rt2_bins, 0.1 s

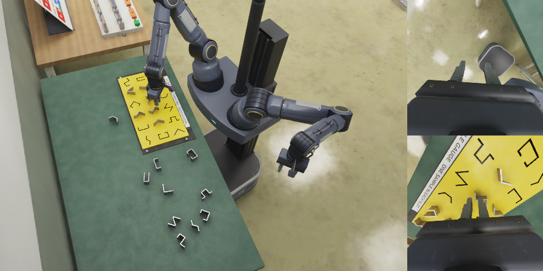R 346 -180 79, 0 0 -100, 82 57 0, 13. L 152 500 197, 0 0 -100, 48 -88 0, 45. Base. Camera 871 778 1457, -36 -41 -84, -80 60 6

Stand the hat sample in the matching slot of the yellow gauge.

0 128 127 128 128 128 128 224 127 126 129 128 128 128 150 130 133 128
